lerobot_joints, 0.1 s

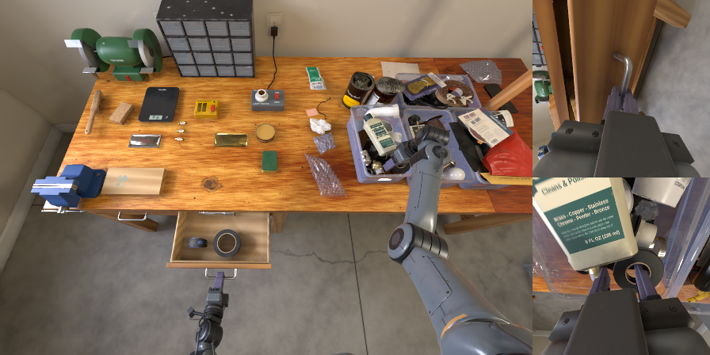R joints 28 17 32 57 -6 -87 -37, 523 -560 240, 5 1 -100, 12 -99 -1, 45. L joints -8 26 -84 63 59 -7 -39, 226 178 34, 81 -12 -57, -56 8 -82, 10. Torso joints 654. Base. Head -8 67. Camera 218 -9 1020, 39 -6 -92, -15 -99 0
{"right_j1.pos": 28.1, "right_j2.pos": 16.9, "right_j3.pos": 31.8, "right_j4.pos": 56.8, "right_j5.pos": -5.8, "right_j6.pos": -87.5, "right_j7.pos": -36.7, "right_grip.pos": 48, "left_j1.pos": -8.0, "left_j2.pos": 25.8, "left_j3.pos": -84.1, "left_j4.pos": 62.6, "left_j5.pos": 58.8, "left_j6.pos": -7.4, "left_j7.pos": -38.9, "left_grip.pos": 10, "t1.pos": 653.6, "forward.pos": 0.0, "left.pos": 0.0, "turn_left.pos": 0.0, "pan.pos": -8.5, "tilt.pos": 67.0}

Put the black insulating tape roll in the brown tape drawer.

{"right_j1.pos": 27.7, "right_j2.pos": 16.7, "right_j3.pos": 32.0, "right_j4.pos": 57.2, "right_j5.pos": -5.9, "right_j6.pos": -87.5, "right_j7.pos": -36.8, "right_grip.pos": 6, "left_j1.pos": -8.3, "left_j2.pos": 26.1, "left_j3.pos": -84.3, "left_j4.pos": 62.8, "left_j5.pos": 58.8, "left_j6.pos": -7.5, "left_j7.pos": -39.1, "left_grip.pos": 0, "t1.pos": 653.6, "forward.pos": 0.0, "left.pos": 0.0, "turn_left.pos": 0.0, "pan.pos": -8.3, "tilt.pos": 67.0}
